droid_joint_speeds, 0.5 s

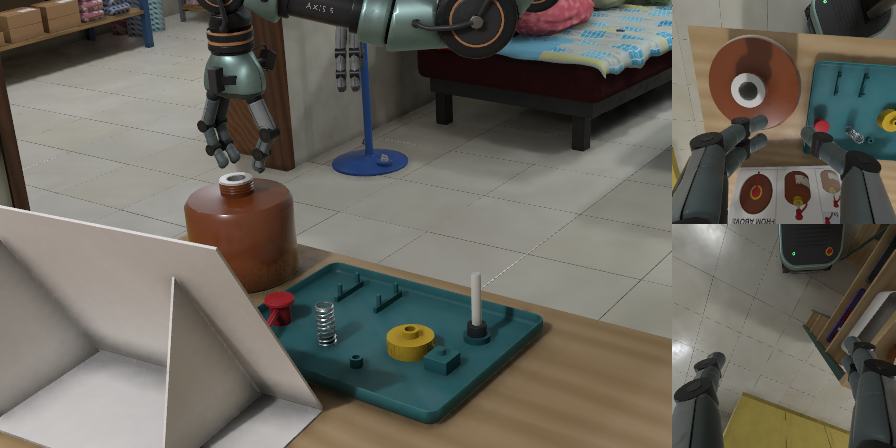R joints 15 -6 98 -7 -113 -91, 487 -204 200, 0 0 -100, 0 100 0, 126, tips 0 -75 146, 12 74 147, -12 74 147. L joints 31 0 74 2 -104 -29, 582 233 199, 1 -3 -100, -88 48 -3, 36, tips 0 27 146, 12 -26 147, -12 -26 147. Torso joints 931. Base. Camera 238 1530 645, 16 -91 -38, -99 -14 -7

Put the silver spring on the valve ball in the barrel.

[0.00, 0.00, 0.00, 0.00, 0.00, 0.00, 0.00, 0.000, 0.000, 0.000, 0.000, 0.000, 0.000, 0.000, 0.000, 0.000, -0.49, 0.47, 0.33, 0.47, 0.18, -0.05, 0.71, 0.000, 0.000, 0.000, 0.000, 0.000, 0.000, 0.000, 0.000, 0.000, 0.000, 0.000, 0.000, 0.000]
